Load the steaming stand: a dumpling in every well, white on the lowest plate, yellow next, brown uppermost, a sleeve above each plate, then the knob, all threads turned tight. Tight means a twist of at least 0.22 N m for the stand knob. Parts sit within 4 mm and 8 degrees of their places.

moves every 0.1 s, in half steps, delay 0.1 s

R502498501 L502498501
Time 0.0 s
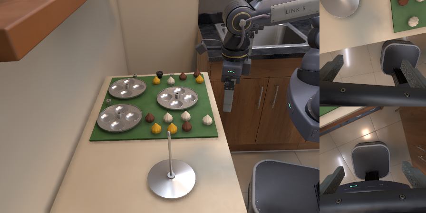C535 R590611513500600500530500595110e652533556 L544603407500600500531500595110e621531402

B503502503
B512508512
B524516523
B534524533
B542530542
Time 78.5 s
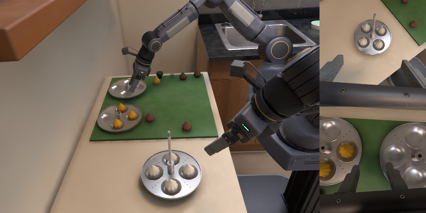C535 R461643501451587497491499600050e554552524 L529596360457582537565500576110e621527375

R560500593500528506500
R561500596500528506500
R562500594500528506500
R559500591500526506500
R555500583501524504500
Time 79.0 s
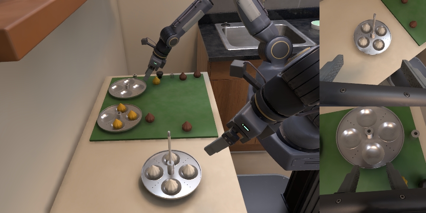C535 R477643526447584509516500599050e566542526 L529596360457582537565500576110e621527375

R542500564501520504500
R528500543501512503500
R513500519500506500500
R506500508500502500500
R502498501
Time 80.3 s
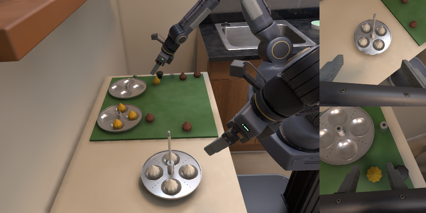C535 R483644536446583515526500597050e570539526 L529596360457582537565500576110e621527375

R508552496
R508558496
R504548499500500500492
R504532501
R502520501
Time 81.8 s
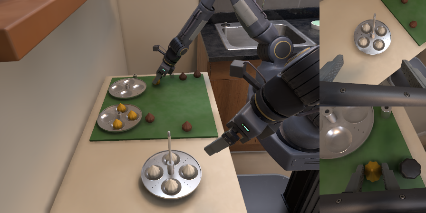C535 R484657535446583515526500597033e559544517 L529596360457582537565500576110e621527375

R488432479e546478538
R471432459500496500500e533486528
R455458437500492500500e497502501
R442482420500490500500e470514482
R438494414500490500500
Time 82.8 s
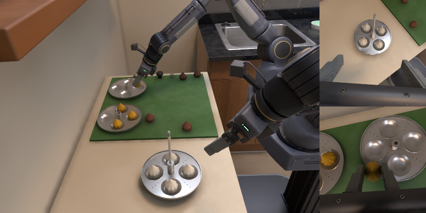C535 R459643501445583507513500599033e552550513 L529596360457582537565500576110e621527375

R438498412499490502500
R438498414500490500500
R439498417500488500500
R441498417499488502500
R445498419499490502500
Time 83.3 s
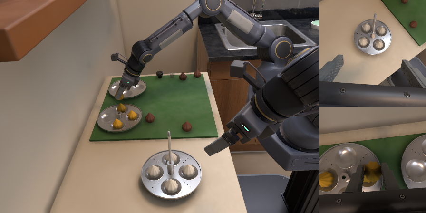C535 R442643478445583502503500600033e540564501 L529596360457582537565500576110e622527375

R455498433499492502500
R469496454499494502500
R482496477
hold
hold
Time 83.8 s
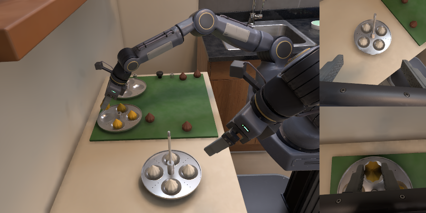C535 R432643464444583499498500600033e535574494 L529596360457582537565500576110e622527375

hold
hold
hold
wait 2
R501524504
R499550504
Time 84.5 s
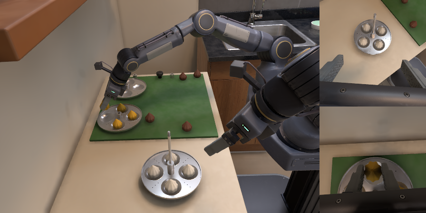C535 R432644464444583499498500600033e535575494 L529596360457582537565500576110e622527375

R499558504
R499548502
R502532501
R502518501500500500515
R502508501
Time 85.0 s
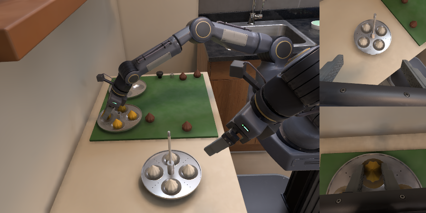C535 R431656464444583499498500600033e533581493 L529596360457582537565500576110e622527375

hold
hold
hold
R503498503
hold
hold
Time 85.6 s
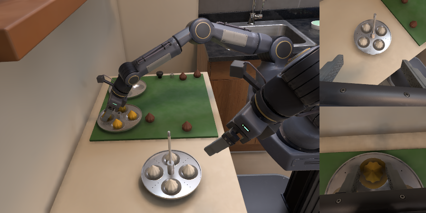C535 R432657465444583499498500600048e533581493 L529596360457582537565500576110e622527375

R502498501
R502494501
R502480501
R506460502500498500500
R516444503499494502500e512462521
R527438502499488502487e519450533
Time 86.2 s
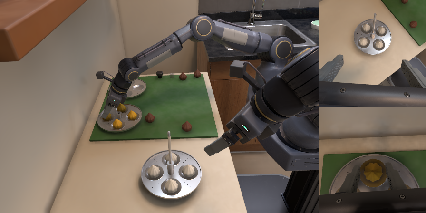C535 R433650465444583498496500600048e534576495 L529596360457582537565500576110e622527375

R527454502499478502500
R523476499499470504500
R523492501497466503500
R523492499497464503500
R526492498496462505500
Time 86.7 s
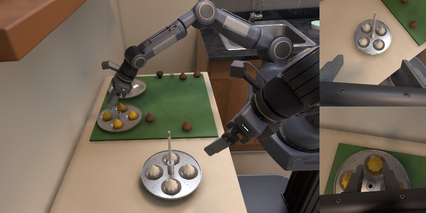C535 R438643464444581483472501596035e538569505 L529596360457582537565500576110e621528375

R526494498498464506500
R525498500499464504500
R524498497499466504500
R520498498497472503500
R515498499497482501500
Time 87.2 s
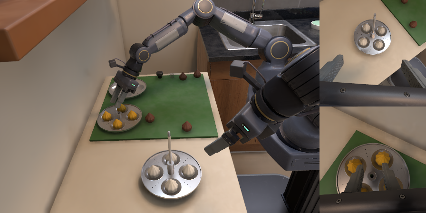C535 R445642464449578465443500582035e539570520 L529596360457582537565500576110e622528375

R508500501499490502500
hold
R503498503500500500500
R503498503
R502502501
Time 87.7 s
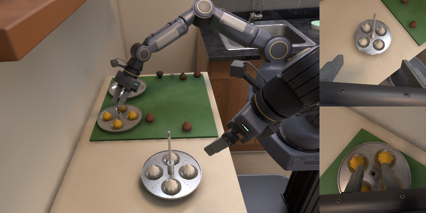C535 R446642464451578461438500578035e540572524 L529596360457582537565500576110e622528375

R503526499
R502550501
R502556501
R502546501
R504534501
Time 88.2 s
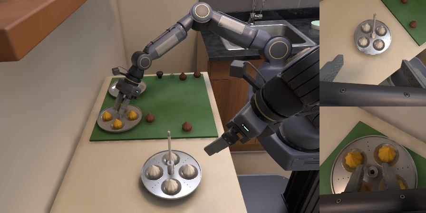C535 R446653463451578461438500578035e537577523 L529596360457582537565500576110e622528375

R504518501
R502508501
hold
R502498501
R503498499500500500466
R502498501
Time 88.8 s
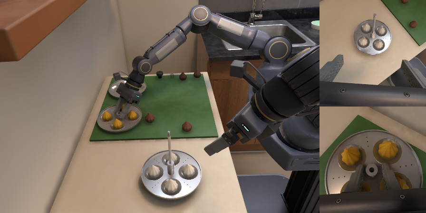C535 R446656463451578461438500578035e536579523 L529596360457582537565500576110e622528375

hold
hold
hold
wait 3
R502486501
R502470501
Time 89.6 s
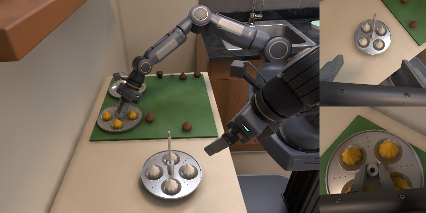C535 R446656463451578461438500578022e537578523 L529596360457582537565500576110e622528375

R506442496
R511420487
R523412470e520452490
R535418450
R545430435
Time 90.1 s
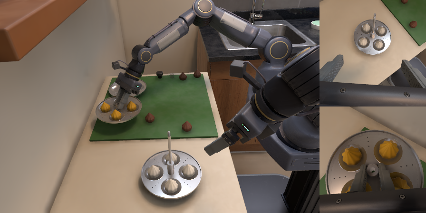C535 R449639459451578461438500578022e541567521 L529596360457582537565500576110e622528375

R550436426
R552444426
R553442423
R552444424
R552444424
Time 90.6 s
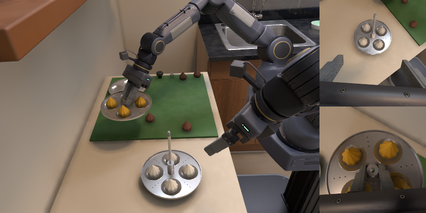C535 R462623438451578461438500578022e549553509 L529596360457582537565500576110e622528375

R550444426
R553442423
R552444424499502502500
R553446423
R556456419e517486455
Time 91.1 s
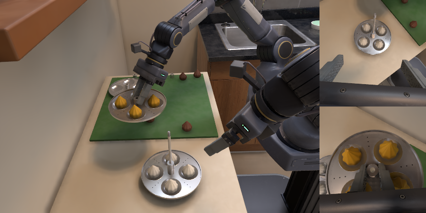C535 R475610420451578461438500579022e555546499 L529596360457582537565500576110e622528375

R556470419
R560484414
R560494414
R556500419
R548504431
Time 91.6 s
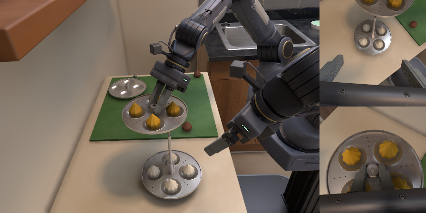C535 R492604394450578462438500579022e561544481 L529596360457582537565500576110e621528375

R535500452
R524500472
R512498489
hold
hold
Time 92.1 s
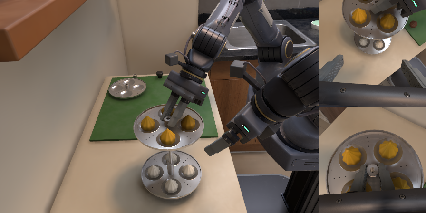C535 R498605384450578462439500579022e563544475 L529596360457582537565500576110e622528375

hold
R502498501
R502502501
R504510501
R503516503
R503514503
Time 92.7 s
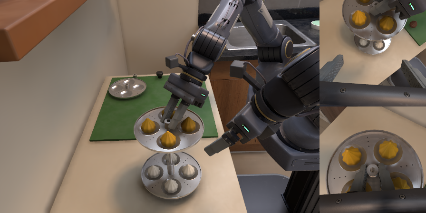C535 R498607384450578461438500579022e562545475 L529596360457582537565500576110e622528375

R503510503
R503506503
hold
hold
hold
R500498500503500497500
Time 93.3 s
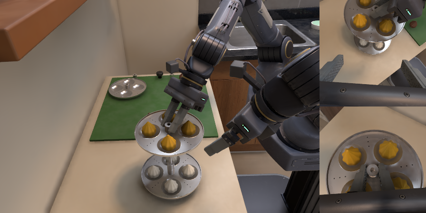C535 R498610384450578461438500579022e562545475 L529596360457582537565500576110e622528375

R500502500506500494500
R500508500504500495500
R502510501501500498500
R502508501
R502506501
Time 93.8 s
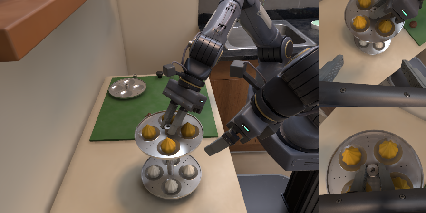C535 R498612384453581464438499579022e560547473 L529596360457582537565500576110e621528375

R502502501
hold
hold
hold
R502504501497500503500
R503512503494500506500
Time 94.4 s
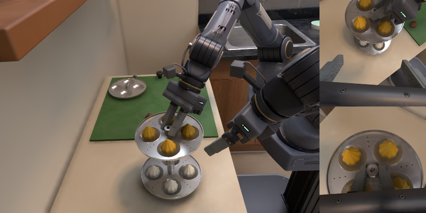C535 R498612384453581464438499579022e560547473 L529596360457582537565500576110e621528375

R503534503494500506500
R503554503
R503572503
R503576503
R503570503499500502500
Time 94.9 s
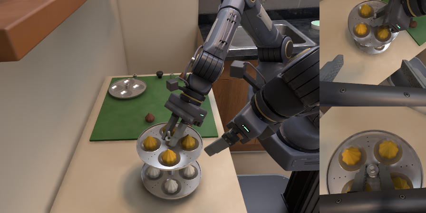C535 R498627384451578462438500579022e560549469 L529596360457582537565500576110e621528375

R503560503
R503542503e490518486
R501520503500500500512e490512497
R501506503e494506498
R501500503e498502499
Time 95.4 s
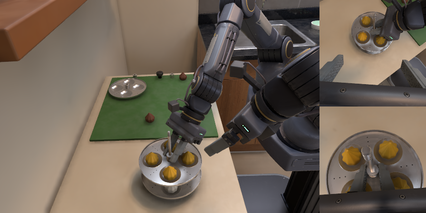C535 R498639384450578462439500579022e559552466 L529596360457582537565500576110e622528375

hold
hold
hold
R512484508
R522464518
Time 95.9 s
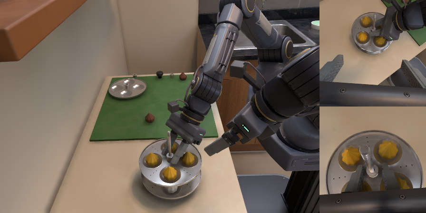C535 R498639385450578462439500579034e559552466 L529596360457582537565500576110e621528375

R533442534
R539434555500500500503
R533452580500504500500
R518480599500508500500
R505500607500510500500
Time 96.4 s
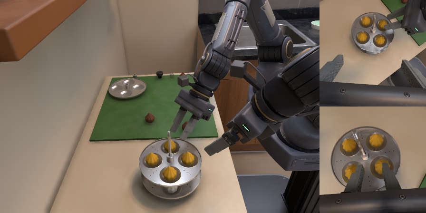C535 R506626401449578463441500581037e568538481 L529596360457582537565500576110e621528375

R501510612500512500500
R501514612500512500500
R502512608500510500500
R501512612501510498500
R501512612501512498500
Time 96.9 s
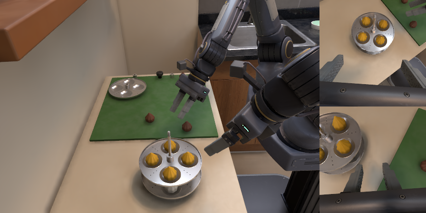C535 R506630431446578468449500586037e576532493 L529596360457582537565500576110e621528374

R500512609500512500500
R502514610500510500500
R501514612500510500500
R502512610502512501500
R502512608502512501500
